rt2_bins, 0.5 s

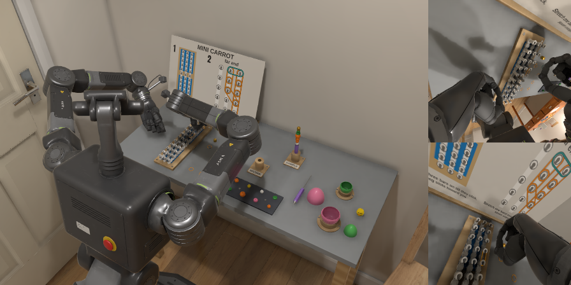R 562 69 55, 0 0 -100, 97 -24 0, 0, tips 17 40 107, 20 50 108, 7 44 70, -10 41 62, -21 39 56. L 464 186 73, -55 -84 -5, -14 3 99, 0, tips 17 -40 106, 20 -52 107, 6 -44 68, -10 -42 60, -22 -40 55. Base. Camera -419 -680 1132, 59 42 -69, 54 -84 -5

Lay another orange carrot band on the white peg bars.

0 104 107 122 128 126 82 255 128 128 128 128 128 128 128 128 128 128 128 128 128 128 128 128 128 128 128 128 128 255 128 128 128 128 128 128 128 128 128 128 128 128 128 128 128 128 128 128
